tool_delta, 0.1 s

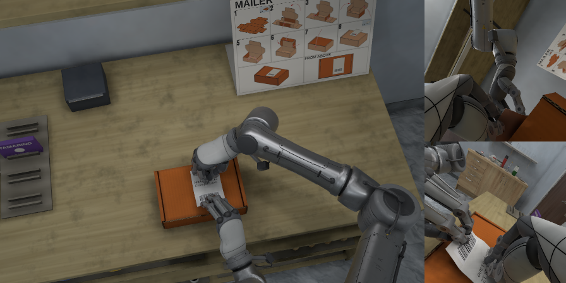R -18 1209 437, -12 98 -12, -97 -14 -19, 0, tips 18 45 133, 26 55 135, 6 53 134, -11 55 131. L -3 1192 364, -53 36 77, -1 90 -43, 0, tips 18 -45 132, 23 -55 135, 6 -56 134, -11 -52 131. Base. Camera 1298, 0 91 41, 100 0 0

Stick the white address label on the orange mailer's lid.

R499498507501501500500t505523490i496485494m500494498r500500500 L500500500500500500500t493477489i498518491m500509496
